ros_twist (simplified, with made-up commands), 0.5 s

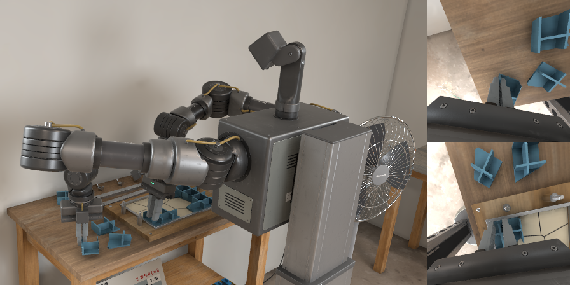R 370 187 52, 0 17 -98, 100 0 0, 17. L 393 422 34, 0 -1 -100, -45 -89 1, 3. Base. Camera -739 1078 808, 66 -67 -33, -69 -72 8

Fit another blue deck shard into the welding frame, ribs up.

right_twist: {linear: {x: 0.092, y: -0.172, z: 0.020}, angular: {x: -0.09, y: -0.16, z: 1.05}}
right_gripper: {position: 0.017}
left_twist: {linear: {x: 0.055, y: -0.222, z: 0.096}, angular: {x: 0.00, y: 0.00, z: -0.88}}
left_gripper: {position: 0.000}
cmd_vel: {linear: {x: 0.000, y: 0.000}, angular: {z: 0.000}}
